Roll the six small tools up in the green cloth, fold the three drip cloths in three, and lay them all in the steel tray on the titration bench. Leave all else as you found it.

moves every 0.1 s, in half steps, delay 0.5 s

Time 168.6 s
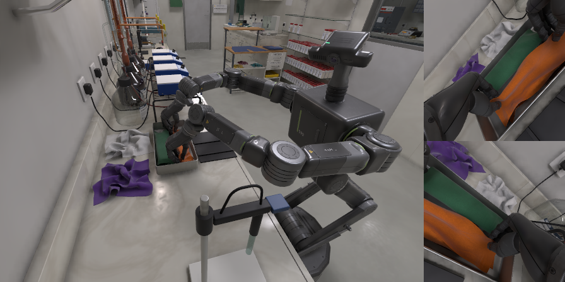C535 R455631455505600502404506474002t515534625i521552626m503551626r487548622l473550609e530587519 L470631404506600500600494499001t515465625i521449626m504449626r488452622l472449609e549589349

Ri500502500m500502500 L504496498t500502500
R504496498 Ll500499500e502492501
Rt500497500i500503500m500502500r500503500l500503500 Lt500503500i500498500m500497500r500497500l500497500
R503496500i500502500 Lt500503500
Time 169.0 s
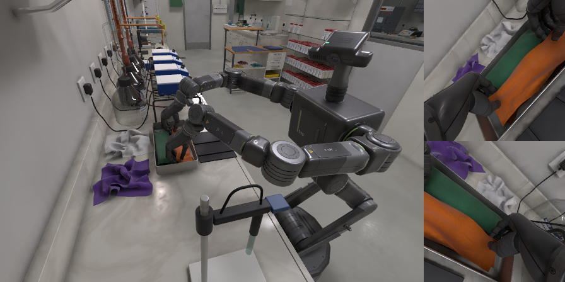C535 R455631455505600502404505474006t515536624i521557625m504557625r487557622l473559609e530587519 L470631405506600500600494499006t515463624i521443625m504443625r488443622l472441609e549589349

R503496500t500497500i500502500m500502500 L504498501t500503500i500498500
R503494500t500496500i500503500m500503500r500503500l500503500 L504494501t500504500i500496500m500497500r500497500l500497500
R504492498t500497500 L503492500t500503500i500497500
R504486498t500497500i500504500m500504500r500504500l500504500 L504486498t500503500i500496500m500497500r500497500l500496500
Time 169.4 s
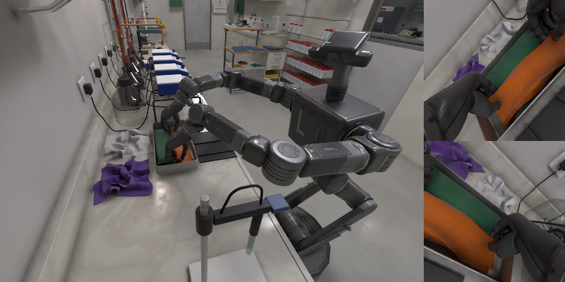C535 R456630455505600502404505474010t515534624i521560625m504560625r487560622l473562609e530586519 L470630404506600500600494499010t515465624i521441626m504441625r488440622l473438609e550589349

R504478498499500502500 L504478498500500503500t500502500m500497500r500498500
R503468500t500497500i500503500m500503500r500503500l500503500 L504470498t500503500i500497500m500497500r500497500l500497500
R503464500500500503500 L504464498500500503500
R505462496 L505462496500500503500
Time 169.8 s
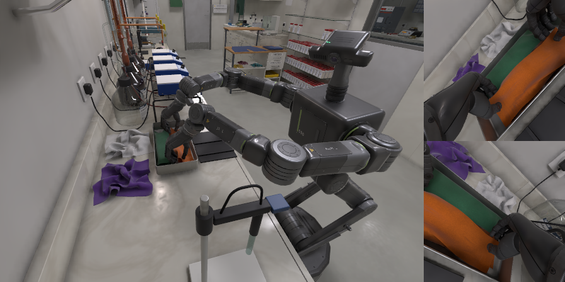C535 R456630455505600502404506474018t515530624i521563625m504563625r487563622l473565609e530586519 L470630405506600500600494499018t515470624i521437625m504437625r488436622l473435609e550588349

R507460493499500502500 L507462490500500503500
R510460490498500503500 L513460482500500503500
R512458487 L516458477499500504500
R515460486500500503500 L516460474
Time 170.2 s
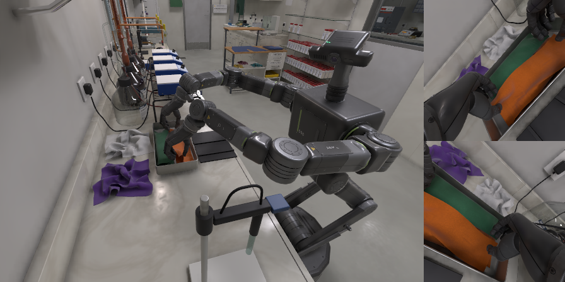C535 R456625455504600501404505474024t514527624i521567625m504567625r487567622l473569609e531585519 L470625404505600500600495499024t515472624i521433626m504433625r488433622l472431609e550586349

R515464486500500503500 L517464476
R513468489 L515470479
R509476491 L512478484500500503500
R506488495 L507486490
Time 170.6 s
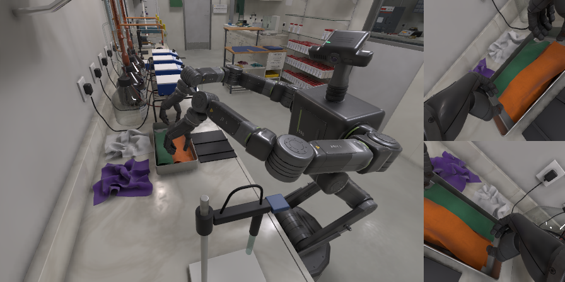C535 R457617454502600500403502474026t514526624i521567625m504567625r487568622l473570609e531582519 L472617402502600500600498499026t515473624i521433626m504433625r488432622l472430609e551583347

R504494498
hold
hold
L491500489500502500500t500499500i500501500m500499500r500501500l500501500
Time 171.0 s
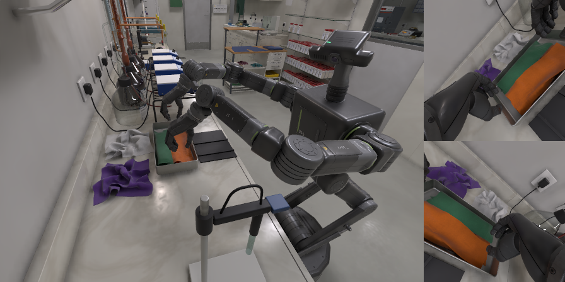C535 R459611451501600500403501474026t514526624i521567625m504567625r487568622l473570609e531579518 L474611398501600500600499499026t515474624i521433626m504433625r488432622l472430609e553580342

L476500478500502503500i500502500m500501500r500502500e498500503
L467504471501502506500t501495499i500503499m500501500e500500500
L461506465500504507500t500498500i500502500l500502500e497510500
L456508461500504507500t500498500r500501500e494516505
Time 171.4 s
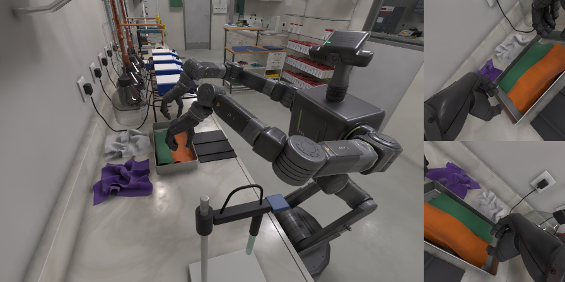C535 R460609451501600500403501474026t514526624i521567625m504567625r487568622l473570609e531579518 L475609397500600500600500499026t515474624i521433626m504433625r488432622l472430609e554579340

L454510462501504506500t500495499i500503500m500501500r500501500l500502500e492518511
L452512463501504506500t500501500i500501500m500499500r500501500e495516514
L452516463500504507500t500497499i500502499m500501500r500502500l500501500
L454514465500504507500t500501501i499500500m500502500
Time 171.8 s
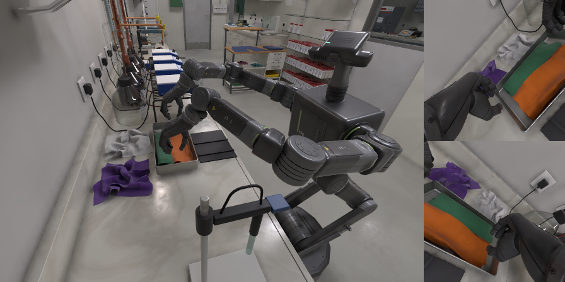C535 R460609451501600500403501474026t514526624i521567625m504567625r487568622l473570609e531579518 L469610392498600500600502497022t515471624i521435625m504433625r488434622l472431609e554579340

L459516468501502506500i500501500m499500500r500502500l500502500
L466516476t500497500i500503500m500501500
L472518480499502504500t500501500i500499500
L478522486t500497499i500501500
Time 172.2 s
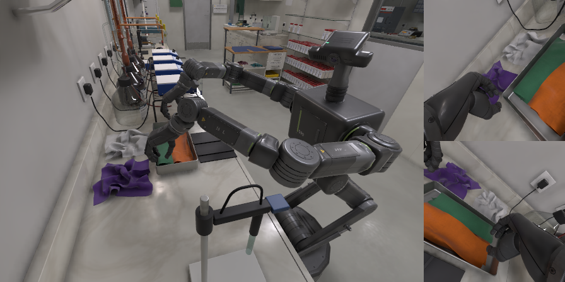C535 R460609451501600500403501474026t514526624i521567625m504567625r487568622l473570609e531579518 L458613384494600501600506494019t515469624i521437625m504433625r488435622l472433609e552583342

L483528490t500501500i500499500m500501500
L484534491t500499500m500499500
L486538492t500496499i500502499m500501500
L489540495t501491498i500504499m500502500
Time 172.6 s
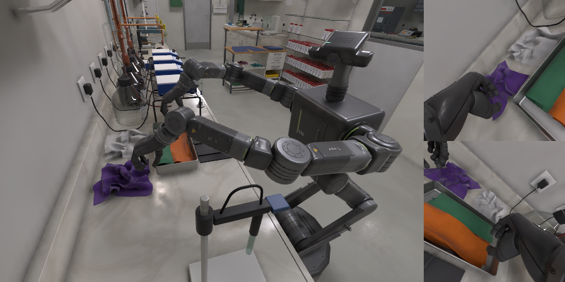C535 R460610451501600500403501474026t514526624i521567625m504567625r487568622l473570609e531579518 L449617378491600501599509492016t515467624i521439625m504435625r488437622l472435609e550585348

L491538496t500501501i500500501m500501501r500501500l500501500
L495532497t500503501i500498501m500499500
L500522497t500499500i500501500m500501500r500505500l500505500
L502512497t500503501i500499500m500502500r499500500l501500500
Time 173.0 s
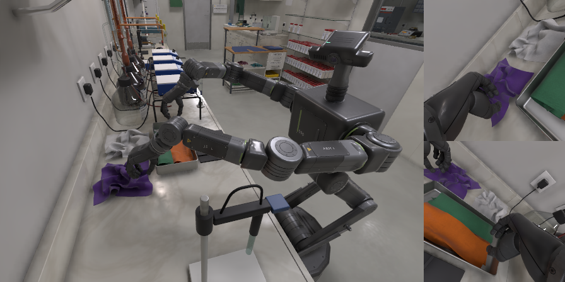C535 R460609451501600500403501474026t514526624i521567625m504567625r487568622l473570609e531579518 L444625376490599501599510491016t515467624i521438625m504435625r488437622l472435609e549589353

Lr500499500
Li500499500
Lt499504501m500501500l500499500
Lt499504501
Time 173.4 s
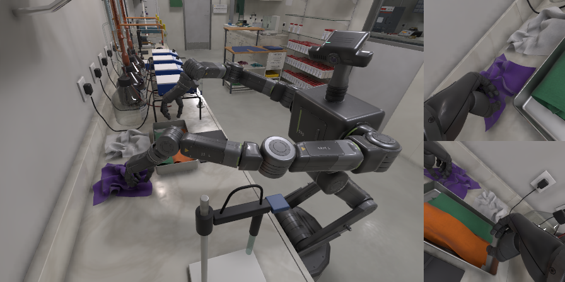C535 R460609451501600500403501474026t514526624i521567625m504567625r487568622l473570609e531579518 L441633375490599501599510491013t515466624i521439625m504436625r488438622l472436609e548592359

R502498497m500501500r500501500l500501500 L507500497t499505501
R507498490 L507500490501500498500
R514498483499498502500t501499500i500501500m500501500r500501500 L508500481
R519498477499496502500 L511500474500498497500t500504500
R521500474500496500500t500498500i500502500m500501500r500501500l500501500 L513502468500498497500
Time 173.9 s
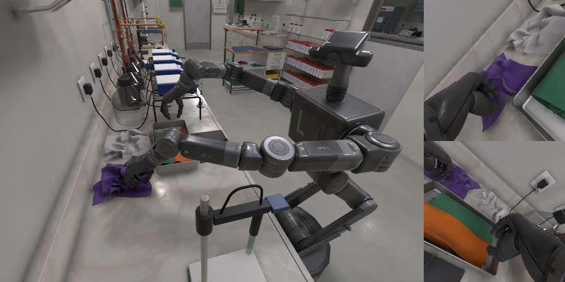C535 R460609451501600500403501474026t514526624i521567625m504567625r487568622l473570609e531579518 L441634375490599501599510491012t515465624i521439625m504438625r488438622l473436609e547593360

R525500469500496500500 L516502464501500496500
R529500467500494500500m500502500r500501500l500502500 L516502460499500494500
R531500463500494500500t500499500m500501500r500501500e497488490 L515500459t499502500i500499500r500502500l500502500
R532502462500494500500t500499500i500501500m500501500r500501500e495490487 L516500457500498497500t500496499i500502499m500502499r500506500l500506500
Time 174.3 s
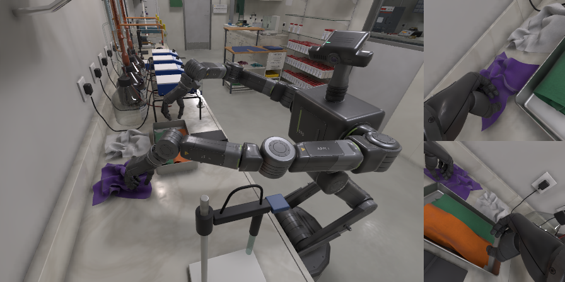C535 R461610449500600500404500473027t515526624i521568625m504568625r487569622l473571609e531579518 L441634373491600501599510492014t515468625i521439625m504439625r488438622l473436609e547593359

R534500460500494500500 L517500458500498497500t500491498i500504499m500503499
R535502458500494500500t500498500i500501500m500501500r500501500l500501500 L516500460500498497500t501490498
R536502457500494500500 L517500463500498497500
R536502457500494500500i500501500m500502500r500502500l500502500 L517498463501498498500i500502500m500501500r500501500
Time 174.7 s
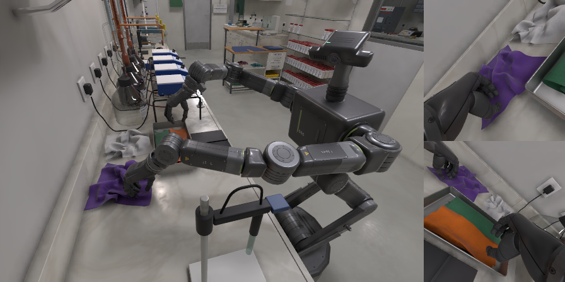C535 R466610442500600500405500469030t515524624i521569625m504570625r487570622l473572609e530578516 L444634365494600501599506492015t515469624i521439625m504439625r488438622l473436609e548593354

R535502458500492500500 L519498460501496498500t499501500i500501500r500501500l500501500e510498465
R533502457500492500500t500499500i500502500 L520498458t499503501i500500501r500502500l500502500
R532500459500494500500 L520498458501496498500t499504502i500499501
R534500460500494500500t500498500m500501500r500501500l500501500 L520498458501494498500t500504502i500499501
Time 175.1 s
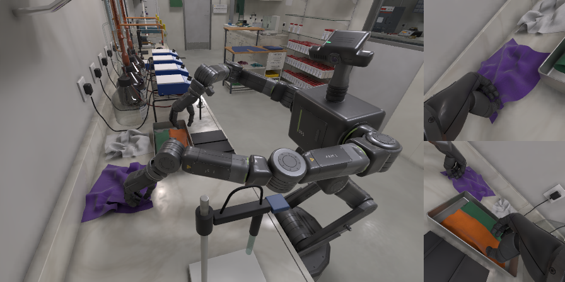C535 R473611433500600500406500465032t515523624i521570625m504570625r487571622l473573609e529577514 L446634357496600500600504494004t516460622i521442624m504441624r488444622l473442609e550594347

R530500465500494500500 L521500461498494499500r500501500l500501500
R528502468i500501500m500501500r500501500l500501500 L520500462498496499500m500501501r500502500l500501500
R523502472500496500500m500501500l500501500 L519500467501496498500
R520502475500496500500t500499500i500501500m500501500r500501500l500502500 L517500470501496498500t499501500l500501500
